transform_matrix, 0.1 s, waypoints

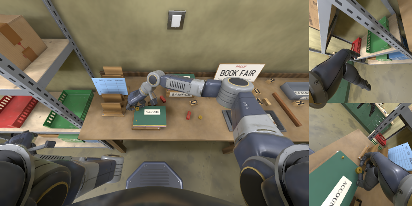R 448 103 57, 0 0 -100, -16 99 0, 11, tips 13 29 106, 23 66 108, 6 44 70, -9 40 63, -21 39 57. L 227 543 85, -7 34 -94, -85 -51 -13, 96, tips 15 12 123, 21 -106 124, 4 -106 125, -13 -107 122, -28 -104 102. Base. Head 0 56. Camera 104 1 628, 56 0 -83, 0 -100 0
right matrix: -0.987 -0.159 -0.005 0.448 -0.159 0.987 0.004 0.103 0.004 0.005 -1.000 0.057; gripper: 0.011; thumb: 0.013 0.029 0.106; index: 0.023 0.066 0.108; middle: 0.006 0.044 0.070; ring: -0.009 0.040 0.063; little: -0.021 0.039 0.057
left matrix: 0.524 -0.849 -0.065 0.227 -0.789 -0.513 0.340 0.543 -0.322 -0.127 -0.938 0.085; gripper: 0.096; thumb: 0.015 0.012 0.123; index: 0.021 -0.106 0.124; middle: 0.004 -0.106 0.125; ring: -0.013 -0.107 0.122; little: -0.028 -0.104 0.102
base: 0.000 0.000 0.000
head: 0.001 0.977

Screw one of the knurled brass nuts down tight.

right matrix: -0.989 -0.150 -0.006 0.448 -0.150 0.989 0.005 0.103 0.005 0.005 -1.000 0.058; gripper: 0.006; thumb: 0.004 0.033 0.106; index: 0.030 0.061 0.108; middle: 0.006 0.044 0.069
left matrix: 0.516 -0.854 -0.058 0.227 -0.794 -0.503 0.342 0.543 -0.322 -0.131 -0.938 0.085
base: 0.001 -0.001 0.000
head: 0.000 0.972
